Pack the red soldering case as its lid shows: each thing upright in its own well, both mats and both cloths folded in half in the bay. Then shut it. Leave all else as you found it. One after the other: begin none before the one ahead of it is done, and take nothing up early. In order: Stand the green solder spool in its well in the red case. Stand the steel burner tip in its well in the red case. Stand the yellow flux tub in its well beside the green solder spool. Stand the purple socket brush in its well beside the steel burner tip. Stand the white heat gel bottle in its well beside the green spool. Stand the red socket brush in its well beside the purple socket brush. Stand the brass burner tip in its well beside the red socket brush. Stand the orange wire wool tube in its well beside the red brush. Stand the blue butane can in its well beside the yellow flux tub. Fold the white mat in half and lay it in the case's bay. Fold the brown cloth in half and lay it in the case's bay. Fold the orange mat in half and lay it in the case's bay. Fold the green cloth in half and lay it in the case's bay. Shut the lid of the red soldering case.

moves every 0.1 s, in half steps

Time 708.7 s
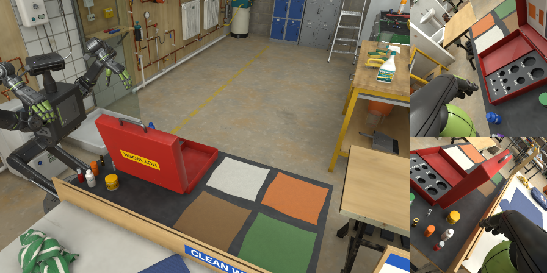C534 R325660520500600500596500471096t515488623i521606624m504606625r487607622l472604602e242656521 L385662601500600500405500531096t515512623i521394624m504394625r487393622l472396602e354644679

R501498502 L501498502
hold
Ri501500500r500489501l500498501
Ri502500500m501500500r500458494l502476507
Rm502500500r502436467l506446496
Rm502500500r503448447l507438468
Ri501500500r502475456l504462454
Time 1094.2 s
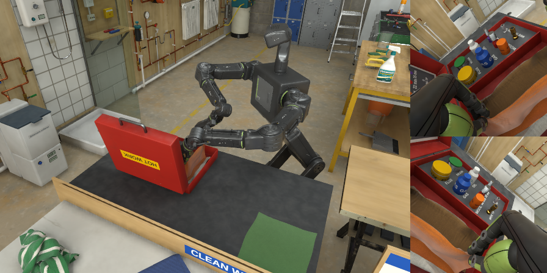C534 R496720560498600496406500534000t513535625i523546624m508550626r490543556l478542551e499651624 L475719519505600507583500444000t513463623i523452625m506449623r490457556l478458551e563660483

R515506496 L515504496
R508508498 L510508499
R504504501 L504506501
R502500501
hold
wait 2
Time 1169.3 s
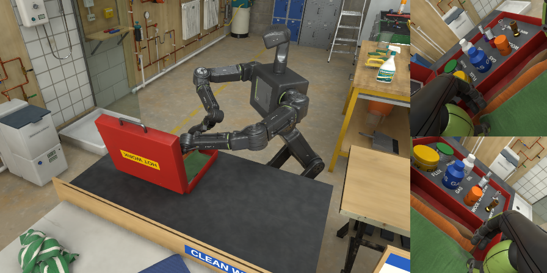C534 R487730568498600497408499538020t515529625i523564625m506565625r490540566l478539559e495659631 L464730527504600507580501440020t515471624i524435625m506436625r490459566l478461560e551665491

R511448501500492500500 L522446496500494500500e518458481
R513450503500490500500 L528450495500490500500
R515452502500490500500 L529452494500488500500
R517458502500490500500 L531460494500490500500
R513464501500492500500 L528462495500492500500
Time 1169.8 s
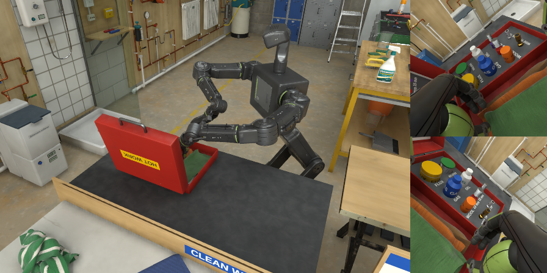C534 R490718568498600497405499531020t515529625i523564625m506565625r490540566l479539560e495652633 L470718525503600507584501446020t515471624i524435625m506436625r490460566l478461560e559655484

R509470502500494500500 L522470498500492500500
R505484503500496500500 L513482501
R503494503
hold
hold
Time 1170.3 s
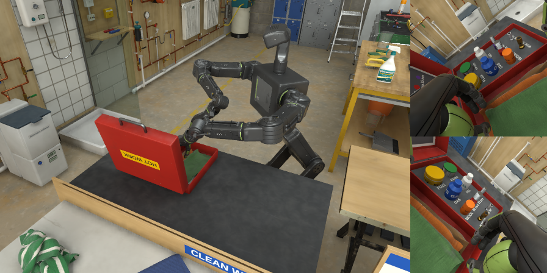C534 R491714568498600496404499527020t515529625i523564625m506565625r490540566l479539560e495650634 L473713524503600507586501449020t515471624i524435625m506436625r490460566l478461560e562652482

R500484508500496500500t500494499i500506500m500506500 L515492500500496500500
R496468516500492500500t500493499i500507500m500507500 L530486496499490498500
R494456522500490500500t500494500 L542478495498484501500
R493450529499488498500 L548476493498480501500
R489440534500486500500e500462552 L558476491498478501500e551468480
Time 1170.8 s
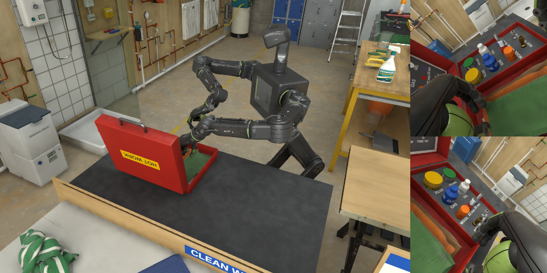C534 R490705572499600496402499520034t515523624i523571625m506571625r490540566l479539560e494645642 L481710522502600507591501459020t515471624i524435625m506436625r490460566l478461560e570648478

R484436540500486500500e503460557 L563478489498474499500
R481432545501484502500e506464567 L565480487498472499500
R482434546501484504500e508470568 L565486487498472499500
R478434549501486504500 L562492485496470501500
R476436550500486506500 L560496486496470499500
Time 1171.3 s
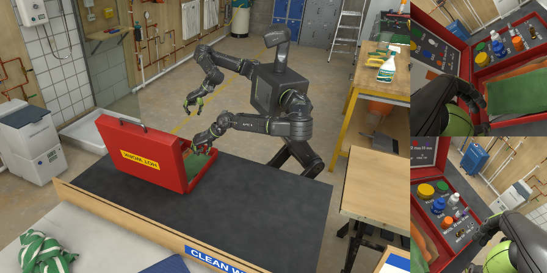C534 R484688583497600497400497506034t515522625i523571625m506571625r490540566l479539560e496636659 L499706518500600505599501484020t515471624i524435625m506436625r490460566l478461560e587643473

R475438552500486506500 L558498486496472499500
R475438552502486506500 L556498487496474499500
R475438552502486506500 L551498488496476499500
R475438552500486506500 L543498490496480499500
R475438552500486506500e527490561 L535498492496484499500
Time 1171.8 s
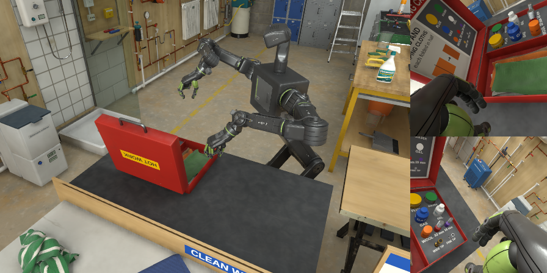C534 R477671597492600496401492492034t515522625i523571625m506571625r490540566l479539560e502632678 L513706514500600501600500508020t515471624i524435625m506436625r490460566l478461560e599646470

R476438550500486506500e527490555 L528498495498488501500
R476438550502486506500e526496551 L516498498500492500500
R475438552502486506500e525500547
R475438552500486506500
R478440548500488506500
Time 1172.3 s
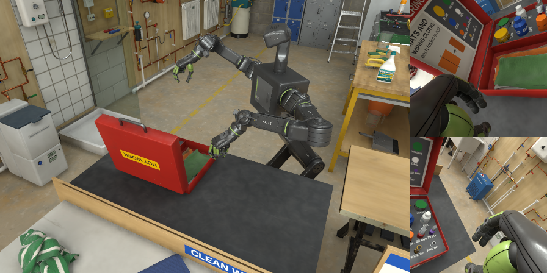C534 R471656609488599496403487480034t515522625i523571625m506571625r490540566l479539560e509631692 L517706513499600500599500515020t515471624i524435625m506436625r490460566l478461560e602646470

R480448543502490506500
R483454538501490504500
R488462530499492504500
R490470523499494504500
R495482514501496502500
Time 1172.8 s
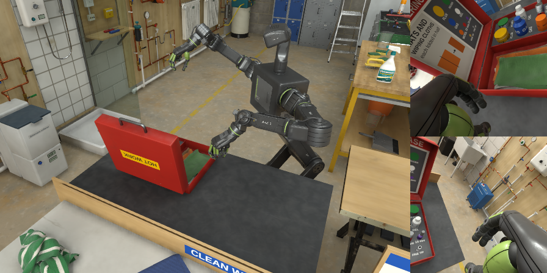C534 R465643620483598494406483470034t515522625i523571625m506571625r490540566l479539560e513632698 L516706513500600500599500514020t515471624i524435625m506436625r490460566l478461560e602646470

hold
hold
hold
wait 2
L504498499
hold
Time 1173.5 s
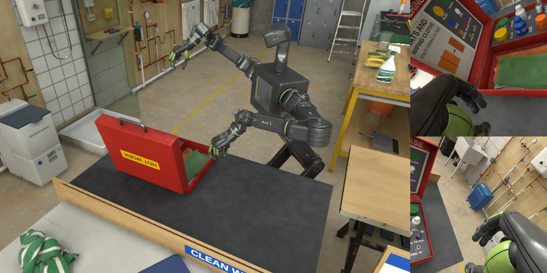C534 R465642620484598495406483469034t515522625i523571625m506571625r490540566l479539560e513632698 L517706513500600500599500514020t515471624i524435625m506436625r490460566l478461560e602647470

hold
hold
B500499503
B502496510
B504492521
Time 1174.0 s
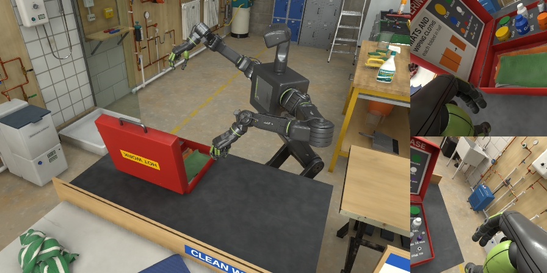C534 R464642619484598495407483468034t515522625i523571625m506571625r490540566l479539560e511632697 L518706512500600500599500516020t515471624i524435625m506436625r490460566l478461560e603647470

B505489533
B507485544
L501498504 B509481553
B510479561
B511477567
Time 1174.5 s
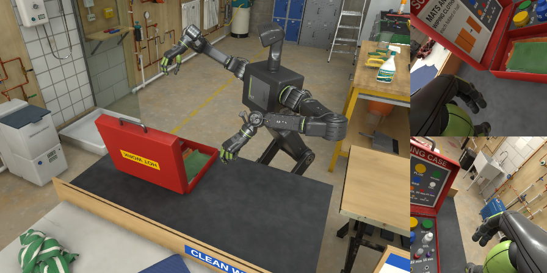C534 R456642599485599491415483450034t515522625i523571625m506571625r490540566l479539560e489632687 L529706505500600500594500535020t515471624i524435625m506436625r490460566l478461560e619647480

B512476571
B513474575
B513474577
B513474577
B513474575
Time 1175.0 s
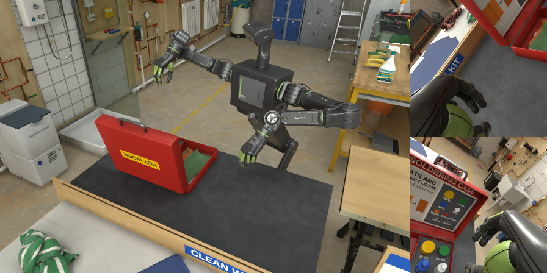C534 R451642569488599487433483428034t515522625i523571625m506571625r490540566l479539560e458632663 L548706500500600500580500560020t515471624i524435625m506436625r490460566l478461560e642647501

R502498501 B513475572
B511478566
B510480558
B508483549
B507486540
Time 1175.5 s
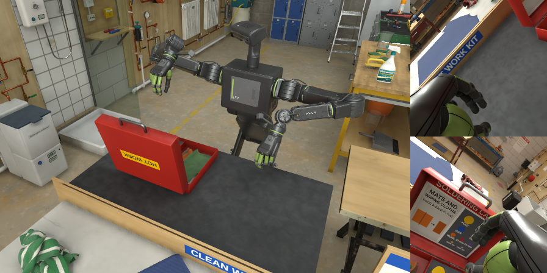C534 R453643545491599485451483415034t515522625i523571625m506571625r490540566l479539560e438632637 L563706500500600500564500577020t515471624i524435625m506436625r490460566l478461560e655647523

B505490529
B503493518
B501497508
hold
hold
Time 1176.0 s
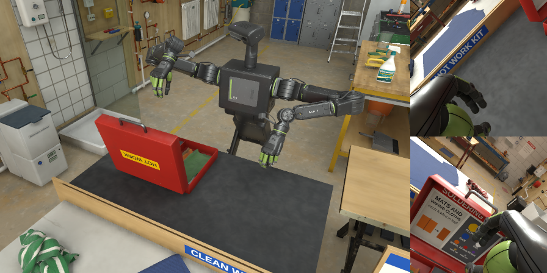C534 R454642540492599485455483412034t515522625i523571625m506571625r490540566l479539560e433632629 L566706500500600500560500580020t515471624i524435625m506436625r490460566l478461560e657647530

hold
hold
hold
hold
hold
hold
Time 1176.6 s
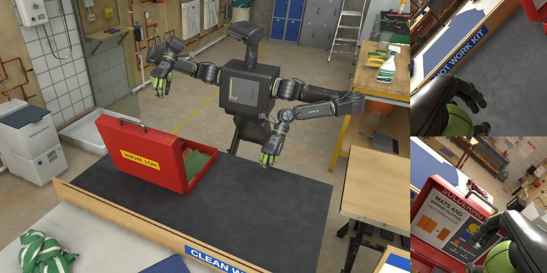C534 R454642540492599485455483412034t515522625i523571625m506571625r490540566l479539560e434632629 L566706500500600500560500580020t515471624i524435625m506436625r490460566l478461560e657647529

R494498491
R485496477
R481496468
R477496461
R473496455
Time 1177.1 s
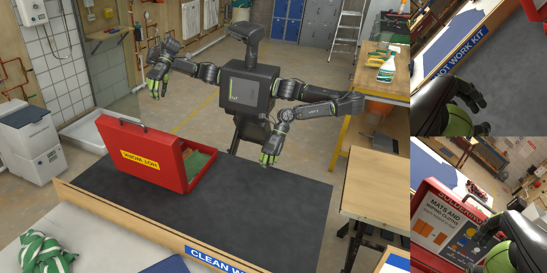C534 R451642534492599485455483412034t515522625i523571625m506571625r490540566l479539560e434632625 L566706500500600500560500580020t515471624i524435625m506436625r490460566l478461560e657647529

R470496450
R466494445
R465494441e516490458
R465494439
R465494441
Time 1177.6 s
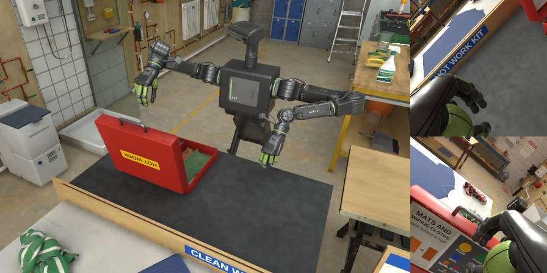C534 R442641519492599485455483412034t515522625i523571625m506571625r490540566l479539560e438630613 L566706500500600500560500580020t515471624i524435625m506436625r490460566l478461560e657647529

R466496443
R466496445
R470498450
R474502457
R478504465
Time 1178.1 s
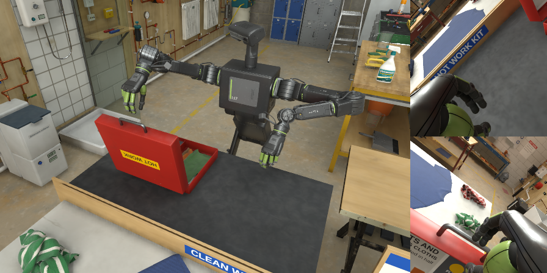C534 R432641502493599485455483412034t515522625i523571625m506571625r490540566l479539560e444630600 L566706500500600500560500580020t515471624i524435625m506436625r490460566l478461560e657647530

R482504472
R488502478
R490502486
R494500493
hold
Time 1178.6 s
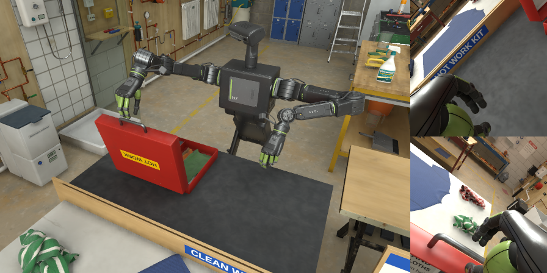C534 R428642496492599485455483412034t515522625i523571625m506571625r490540566l479539560e448631594 L566706500500600500560500580020t515471624i524435625m506436625r490460566l478461560e657647530

hold
hold
R502504499
R502512493
R502518491
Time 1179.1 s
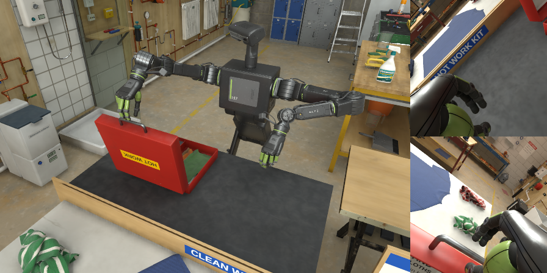C534 R429644494492598485455483412034t515522625i523571625m506571625r490540566l479539560e448632593 L566706500499600500560500580020t515471624i524435625m506436625r490460566l478461560e657647530

R502522491
R500524494
R499524498e496506501
R498520501
R496516501
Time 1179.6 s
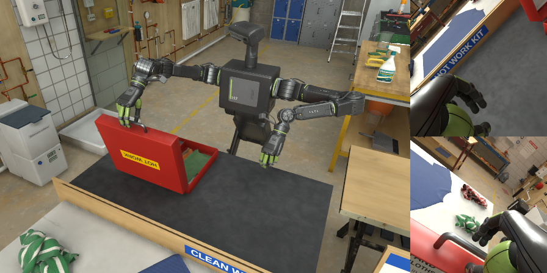C534 R428651492492598485455483412034t515522625i523571625m506571625r490540566l479539560e447634593 L566706500500600500560500580020t515471624i524435625m506436625r490460566l478461560e657647530

R498514501
R501512502
R501506502
hold
hold
Rt500507500i500495500m500494500
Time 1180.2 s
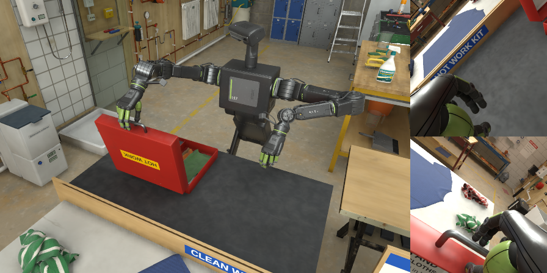C534 R428653492492598485455483412034t515523625i523571625m506571625r490540566l479539560e446635593 L566706500499600500560500580020t515471624i524435625m506436625r490460566l478461560e657647530

Rt500513500i500489500m500488500
Rm500488500
Rt500505500i500496500m500495500
Rt500502500i500496500m500497500
Rt501504499i500499500m500498499l500500499
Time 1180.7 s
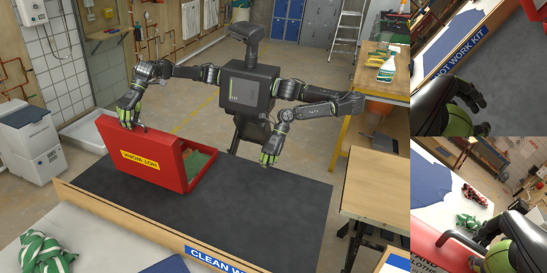C534 R428653492492598485455483412011t515534625i523561625m506560625r490540566l479539560e446635593 L566706500500600500560500580020t515471624i524435625m506436625r490460566l478461560e657647530

Rt500501500i500497500m500498500l500499500
Rt500504499i500499500m500498500l500500499
Rt500499500i500499500m500500501l500500501
Rl500501500
Rm500501500l500500501
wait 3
Rl500500499
hold
hold
R503496510498500501500
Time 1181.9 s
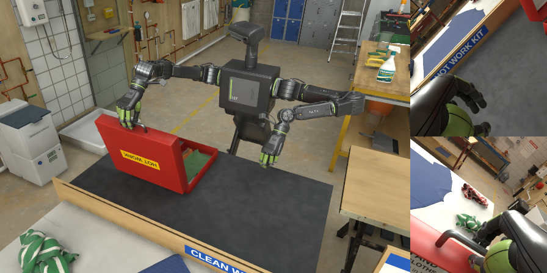C534 R428653492492598485455483412008t515536624i523559625m506559625r490540566l478539559e446635593 L566706500500600500560500580020t515471624i524435625m506436625r490460566l478461560e657647530

R506496515
R507494519498500501500
R510494520496500501500
R511492524497500503500
R514490527497498503500i500497500
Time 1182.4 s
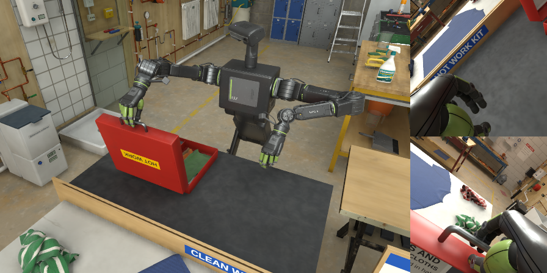C534 R430652496490598482455480413009t515536624i524561626m506559625r490540566l478539559e443636599 L566706500500600500560500580020t515471624i524435625m506436625r490460566l478461560e657647530

R515490531496500501500
R518490535494500502500i500496499
R518490537494500502500i499495499
R519490538494500502500
R522492542495500504500i499496499
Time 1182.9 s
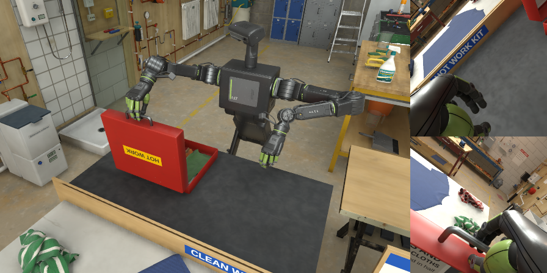C534 R434650503489597478456475414009t515536624i524559626m506559625r490540566l478539559e438636608 L566706500499600500560500580020t515471624i524435625m506436625r490460566l478461560e657647530

R522494544495500504500e486498539
R520494542495500504500i500496498e488498539
R520496542494498502500e487502537
R522498544494498502500i500498499
R522498544495500504500
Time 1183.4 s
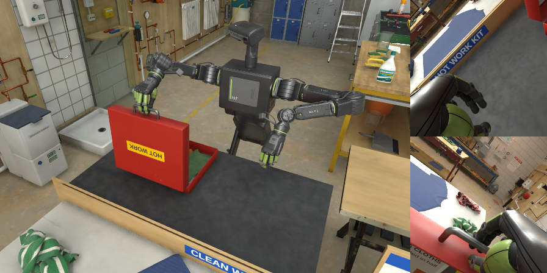C534 R440649515486595471457468416007t515536624i524556625m506559625r490540566l478539559e434637619 L566706500499600500560500580020t515471624i524435625m506436625r490460566l478461560e657647530

R522500542495500504500
R522500544494500502500i499500500
R522502544494500502500
R522502542495500504500
R519504540495500504500
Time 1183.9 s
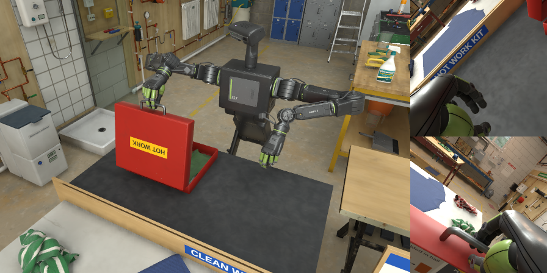C534 R445650525483593467458462418008t515536624i523557625m506559625r490540566l478539559e431640629 L566706500500600500560500580020t515471624i524435625m506436625r490460566l478461560e657647530

R519506538495500504500i501500500
R518506535
R517506533496500501500
R515506531496500501500
R514506527497498503500
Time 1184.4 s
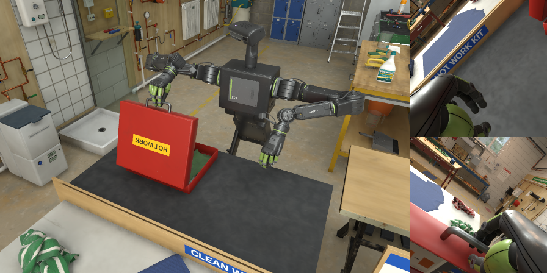C534 R450652535480590462459457420008t515536624i524558625m506559625r490540566l478539559e430642636 L566706500500600500560500580020t515471624i524435625m506436625r490460566l478461560e657647529

R513504524496500501500i499500501
R512504520496500501500
R509504518e500500516
R506504515
R505500509i500500499
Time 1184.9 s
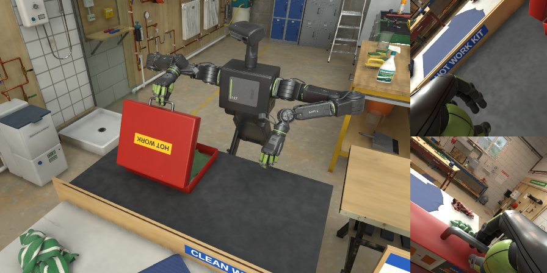C534 R453654540479589460459455421008t515536624i523558626m506559625r490540566l478539559e430643641 L566706500500600500560500580020t515471624i524435625m506436625r490460566l478461560e657647529

hold
hold
hold
hold
R500498500 B498500500
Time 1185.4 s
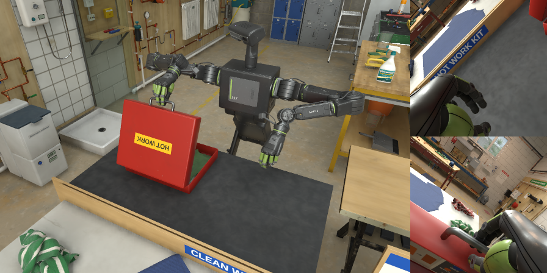C534 R453654540480589460459455420008t515536624i523558625m506559625r490540566l478539559e430643641 L566706500500600500560500580020t515471624i524435625m506436625r490460566l478461560e657647529

R496498495 B495500500
R493498489 B492500500
R492496488 B490501500
R489498484 B488501500
R488498478 B487500500
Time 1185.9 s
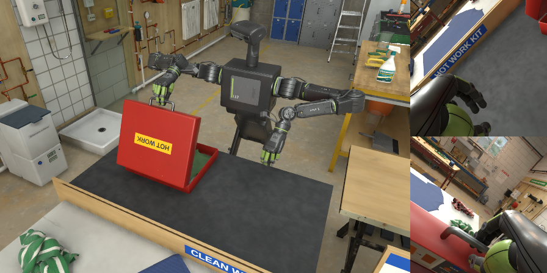C534 R453654540480589460459455420008t515536624i523558625m506559625r490540566l478539559e432643642 L569706505499600500560500580020t515471624i524435625m506436625r490460566l478461560e660647533

R490498478498500501500 B486500500
R488498480 B487501500
R489498482 B488501500
R491498484 B490500501
R493498489 B493500501
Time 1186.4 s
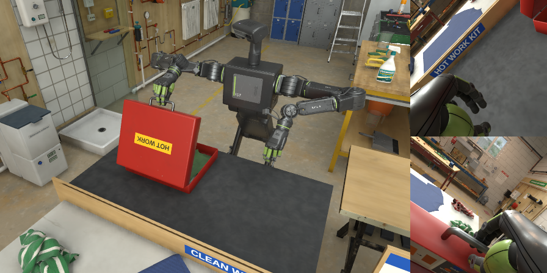C534 R453654540479589459460454421008t515536624i523559625m506559625r490540566l478539559e435643644 L572706510499600500560500580020t515471624i524435625m506436625r490460566l478461560e663647539

B496500500
R498500499
R499500498
R499498498 B499500500
R500498500 B498500500
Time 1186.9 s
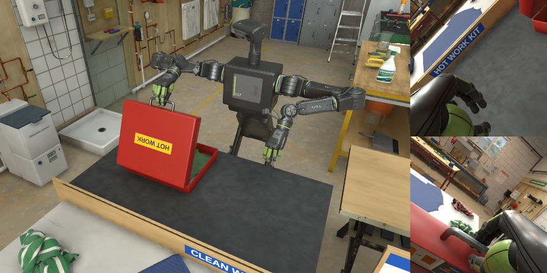C534 R453654540480589459459455421008t515536624i523559625m506559625r490540566l478539559e436643645 L572706511500600500560500580020t515471624i524435625m506436625r490460566l478461560e663647540

R501496502 B497500500
R500496500 B497500500
R497498497 B497500500
R496498493 B496500500
R495498491 B495500500
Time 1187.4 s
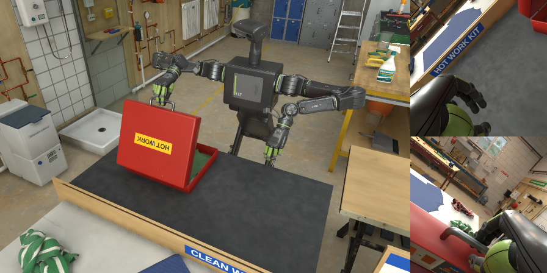C534 R453654540480589459459455421008t515536624i523559625m506559625r490540566l478539559e437643645 L573706513500600500560500580020t515471624i524435625m506436625r490460566l478461560e664647542

R496498493 B494500500
R496498495 B494501500
R496498493 B494501500
R495498491 B493500500
R493498489e502492493 B493500500
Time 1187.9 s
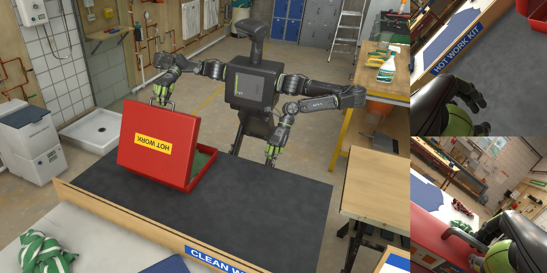C534 R453654540479589460459455421008t515536624i523559625m506559625r490540566l478539559e439643646 L575706516499600500560500580020t515471624i524435625m506436625r490460566l478461560e666647545

R491498490 B492500500
R492496488 B492500500
R492498488 B491500500
R492498488 B491501500
R492498488 B491501500
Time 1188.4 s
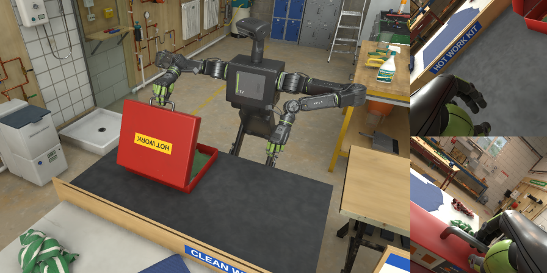C534 R453654541480589459459455421008t515536624i523559625m506559625r490540566l478539559e441642648 L577706520500600500560500580020t515471624i524435625m506436625r490460566l478461560e668647549

R494496485 B491500500
R491496484 B490500501
R490498486 B489500501
R490498486 B489500500
R492498486 B490501500
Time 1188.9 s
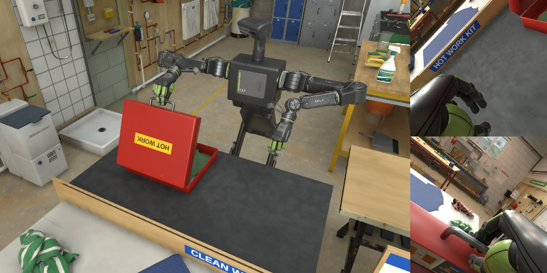C534 R453654541480589459460455421008t515536624i523559625m506559625r490540566l478539559e444642649 L580706525500600500560500580020t515471624i524435625m506436625r490460566l478461560e671647554

R491498484 B490501500
R491498482 B489500500
R491498484 B489500500
R490498486 B489501500
R490496486 B489501500
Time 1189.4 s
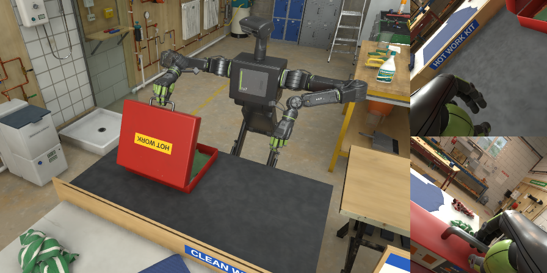C534 R453654541480589459460455421008t515536624i523559625m506559625r490540566l478539559e448642651 L583706530500600500560500580020t515471624i524435625m506436625r490460566l478461560e674647559

R491496484 B489500500
R491498484 B489500500
R489500484 B490500500
R490498486e505494488 B490500500
R492498486 B490500500
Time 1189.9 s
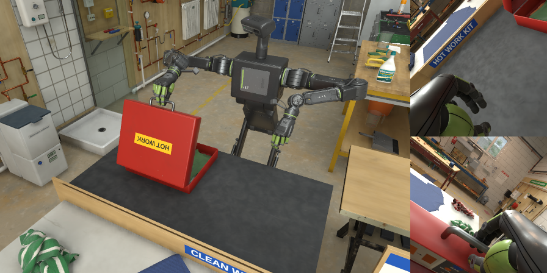C534 R453654541480589459460455421008t515536624i523559625m506559625r490540566l478539559e452642652 L586706535500600500560500580020t515471624i524435625m506436625r490460566l478461560e677647564

R492498486 B490501500
R492496486 B490501500
R492496486 B490500500
R492498488 B491500501
R491500490 B491500501
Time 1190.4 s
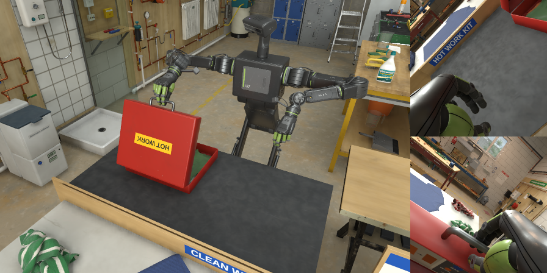C534 R454654541480589459460455421008t515536624i523559625m506559625r490540566l478539559e456642653 L589706540500600500560500580020t515471624i524435625m506436625r490460566l478461560e679647569

R492498488 B492500500
R493496489 B492501500
R493498489 B492501500
R495498491 B493500500
R496496493 B494500500
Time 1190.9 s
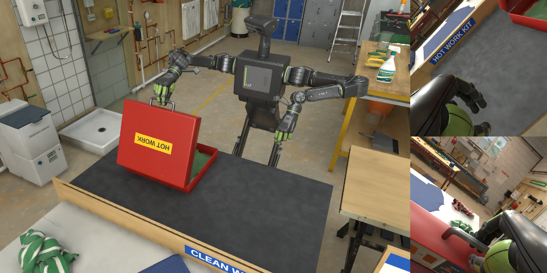C534 R454654541480589459460455421008t515536624i523559625m506559625r490540566l478539559e459642654 L591706543499600500560500580020t515471624i524435625m506436625r490460566l478461560e682647573

R494498491 B494500500
R494498491 B494500500
R495498495 B495500500
R497498497 B496500500
R499498496 B496500500
